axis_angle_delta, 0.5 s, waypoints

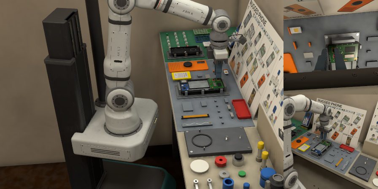R 435 117 55, 0 0 -100, 30 -95 0, 16. Camera 584 -1363 930, -25 80 -55, 96 26 -6

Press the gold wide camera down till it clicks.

position: -0.1 0.2 -1.0; rotation: 0.28 0.83 -0.48 0.1; gripper: 1.5
